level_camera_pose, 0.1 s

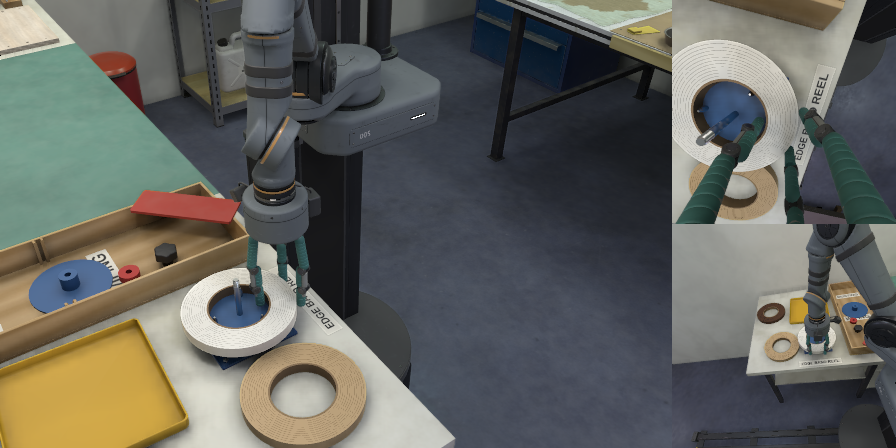R -93 786 845, 0 100 0, 1 0 100, 63. Base. Camera 833, 0 61 80, 100 0 0
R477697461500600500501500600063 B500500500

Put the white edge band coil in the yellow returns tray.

R477697461500600499501501600043
